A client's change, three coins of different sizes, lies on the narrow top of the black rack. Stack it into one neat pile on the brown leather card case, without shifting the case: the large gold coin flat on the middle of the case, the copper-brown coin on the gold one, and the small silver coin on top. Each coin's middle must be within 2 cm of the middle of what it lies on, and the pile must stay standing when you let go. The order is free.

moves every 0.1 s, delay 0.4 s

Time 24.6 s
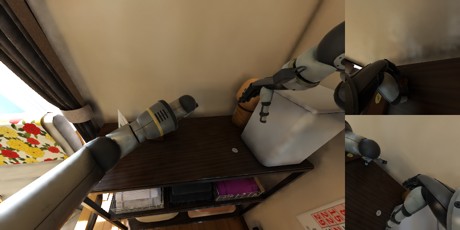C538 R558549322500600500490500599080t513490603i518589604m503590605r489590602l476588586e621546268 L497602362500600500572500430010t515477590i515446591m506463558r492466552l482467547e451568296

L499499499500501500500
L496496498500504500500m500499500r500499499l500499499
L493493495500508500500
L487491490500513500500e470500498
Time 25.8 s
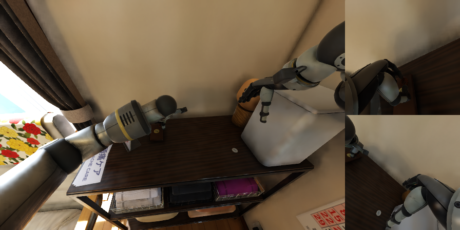C538 R558549322500600500490500599080t513490603i518589604m503590605r489590602l476588586e621546268 L483596352500600501544501410010t514477591i515446592m506463554r491465548l482465544e427566293

L500505500
hold
hold
Lt500497499i500503499
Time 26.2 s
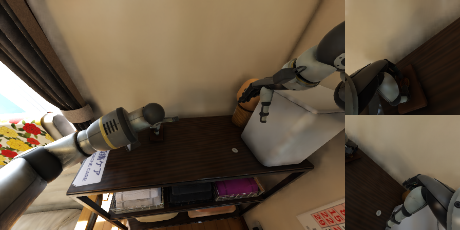C538 R558549322500600500490500599080t513490603i518589604m503590605r489590602l476588586e621546268 L479600349500600500528500404010t514477591i515446592m506463554r491465548l482465544e417568288

L500501500t500499500i500501500
Lt500501500i500499500
hold
Lt500501500i500498500
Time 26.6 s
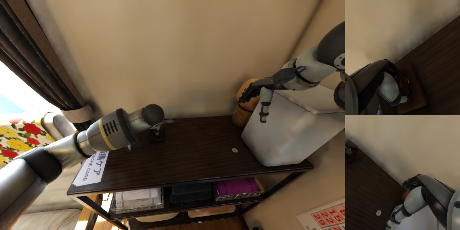C538 R558549322500600500490500599080t513490603i518589604m503590605r489590602l476588586e621546268 L480601349500600500527500404010t514477591i515446592m506463554r491465548l482465544e416569287

Lt500502500
Lt500504500i500496501
Li499494501
Li499494501
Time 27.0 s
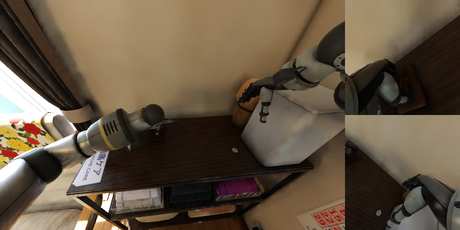C538 R558549322500600500490500600080t513490603i518589604m503590605r489590602l476588586e621546268 L480601349500600500527500404011t514478591i515446591m506463554r491465548l482465544e417569287

Li499497500m500501502r500500501l500500501
R500499500 Lm500501503r500501502
R500495501 L500498500
R500490502 L501495500500501500500t500499500i500501500m500500503r500501504l500500501
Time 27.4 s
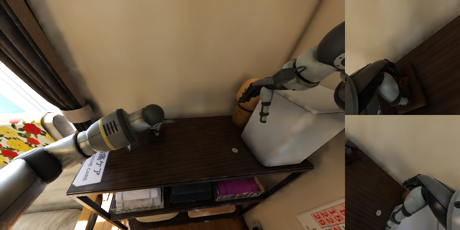C538 R558549322500600500490500600080t513490603i518589604m503590605r489590602l476588586e621546268 L479601349500600500528500404017t514481591i514441592m506463554r491465548l482465544e417569287

R499483504e495493511 L505491499500504500500m500500504l501502503
R499477505e495487512 L510488497500508500500m500500504r500500504l500501503
R499472506e495481512 L518487495500510500500r500500502
R499471506e496478510 L526488492500511500500r500500502l500500501
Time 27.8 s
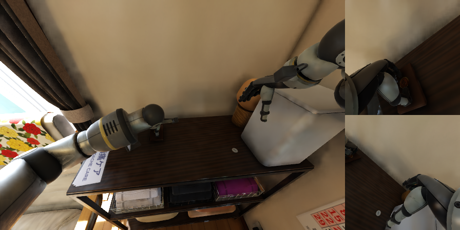C538 R558547322500600500490500600080t513490603i518589604m503590605r489590602l476588586e621546269 L480601349500600500527500404018t514482591i514439592m506464557r491466550l481465545e416569287

R500476505e497480507 L534489490500511500500m500500501l501500501
R500483503e498485504 L540491489500511500500
R500491502e499492502 L545493488500512500500
L547495486500512500500l500500501
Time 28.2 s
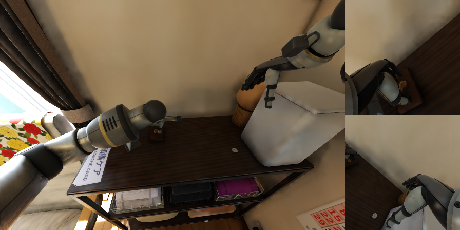C538 R557537325500600500490500599080t513490603i518589604m503590605r489590602l476588586e619541274 L485596347500600500516500401017t514481591i514440592m505464562r491466554l481466548e417567289

L548497486500511500500
L549498486500511500500e533497509
L549500486500512500500l500501500e533496508
L548501487500512499500e534498505
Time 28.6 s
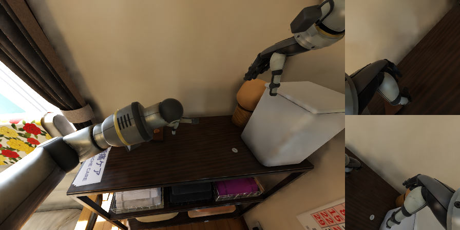C538 R557531326500600500490500599080t513490603i518589604m503590605r489590602l476588586e618534276 L503592342500600500499500400016t514481591i514440592m505464562r491466555l482466549e427565293

L548503486500511499500l501501500e535500503
L549503486500511500500e534492504
L549505486500512500500e533479507
L547506487500512500500e531470507
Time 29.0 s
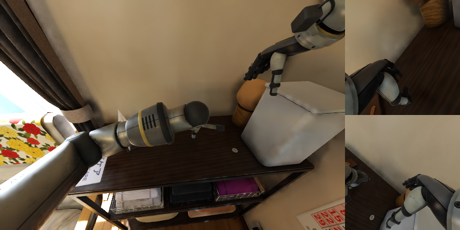C538 R557531326500600500490500599080t513490603i518589604m503590605r489590602l476588586e618534276 L524591336499600500482500402016t514481591i514440592m505464562r491466555l482467550e441564297

L543508487500511499500e530476503
L539508489500511499500e528489499
L532509491500512500500
L524509493500511500500
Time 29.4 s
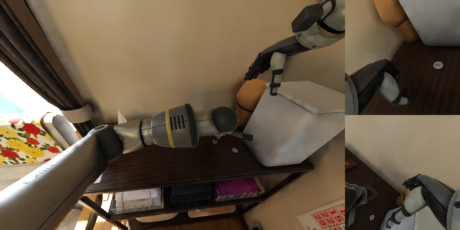C538 R557530326500600500490500599080t513490603i518589604m503590605r489590602l476588586e618534276 L545593330499600500465500406016t514481591i514440592m505464562r491466555l482467550e456560299

L516508495500508499500
L510506497500505499500
L504504499
L501502500500501500500
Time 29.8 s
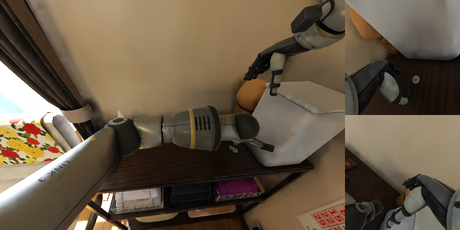C538 R557531326500600500490500600080t513490603i518589604m503590605r489590602l476588586e618534276 L560597326499600500450500414016t514481591i514440592m505464562r491466555l482468550e468554299

hold
L500500500
L500501500
L500505499
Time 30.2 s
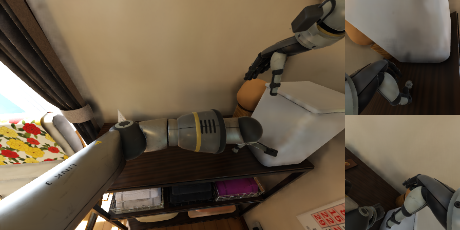C538 R557531326500600500490500599080t513490603i518589604m503590605r489590602l476588586e618534276 L564599325500600500444500417016t514481591i514440592m505464562r491466555l482468550e471555298

L500510499
L500512499
L500510499
L500507500
L500505500
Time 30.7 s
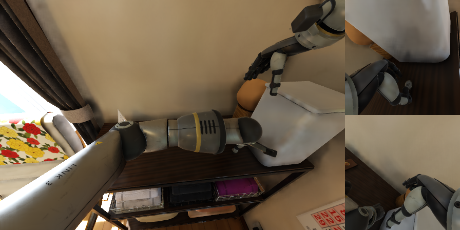C538 R557531326500600500490500599080t513490603i518589604m503590605r489590602l476588586e618534276 L564600324500600500444500417016t514481591i514440592m505464562r491466555l482468550e471556298

L500504500
hold
hold
Lt500497500i500503500
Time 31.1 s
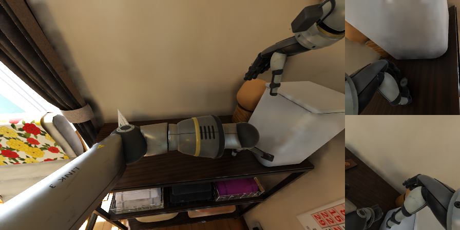C538 R557531326500600500490500599080t513490603i518589604m503590605r489590602l476588586e618534276 L564604324500600500444500417016t514481591i514441592m505464562r491466555l482468550e471558297

Lt500495500i500504501
hold
Li501504501
Li501504500
Lt501498500i501504500
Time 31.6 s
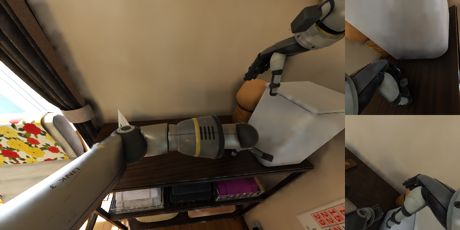C538 R557531326500600500490500599080t513490603i518589604m503590605r489590602l476588586e618534276 L564604324500600500444501417016t514481590i514441591m505464562r491466555l482468550e471559297

Lt500502500i499500500
Lt500499499i500503499m500500499r500500499
Lt500498499m500500497r500500497l500500498
Lt501497499i501504499
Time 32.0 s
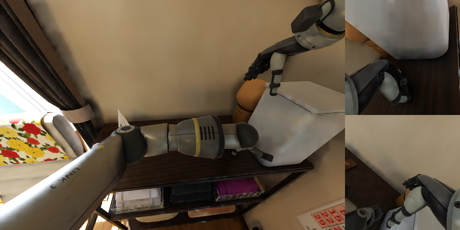C538 R557531326500600500490500599080t513490603i518589604m503590605r489590602l476588586e618534276 L564604325500600500444501417009t514476590i515446591m505464562r491466555l482468550e471559297

L499500499m500500497l501500498
L500496500m500500497r500500498l501499498
L500492500
L500487500i500504499m500500497r500500498l500500498
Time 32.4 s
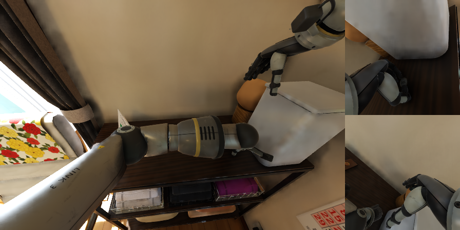C538 R557531326500600500490500599080t513490603i518589604m503590605r489590602l476588586e618534276 L564605324500600500444501417009t514477590i515446591m506464561r491466554l482467549e471559297

L500489499e500491502
L500495500t499497499r500499498l500499498
Lm500499499l500499499
hold
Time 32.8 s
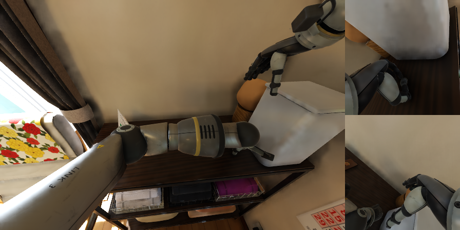C538 R557531326500600500490500599080t513490603i518589604m503590605r489590602l476588586e618534276 L564603324500600500444500417009t515476590i515446591m506464557r491466551l483467546e471558297

hold
L495498501500498500500
L488495503500495500500r500499499l500499499
L480493506500493500500
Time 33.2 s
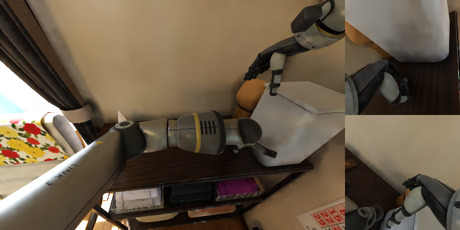C538 R557531326500600500490500599080t513490603i518589604m503590605r489590602l476588586e618534276 L564600324500600500444500417009t514476590i515446592m506463555r492466549l482466544e471556298

L473492508500491500500
L466491510500491500500
L460491512500491500500e467495506
L455492513500490500500e463494505
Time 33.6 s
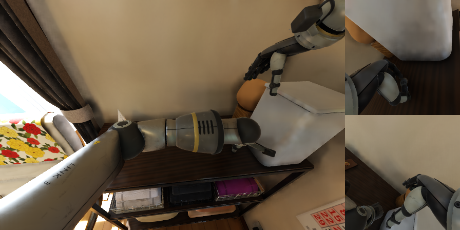C538 R557531326500600500490500599080t513490603i518589604m503590605r489590602l476588586e618534276 L562599325500600500447500415010t514476590i515446592m506463555r492465549l482466544e469555298

L452493514499490500500e461496502
L452495514499491500500e461498499
L452496514500491501500e462498497
L451497514500491501500e462498496
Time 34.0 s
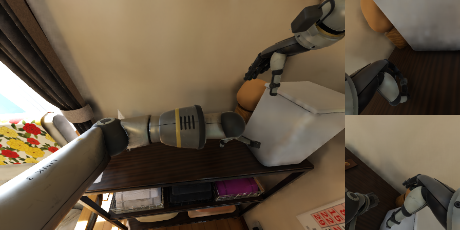C538 R557531326500600500490500599080t513490603i518589604m503590605r489590602l476588586e618534276 L548595329500600500458501409010t514476590i515446592m506463555r492465548l482465543e458554300

L451498514500491500500e462498494
L451499514500491500500e463499492
L452500514500490500500e465499490
L452502514499490500500e467499489
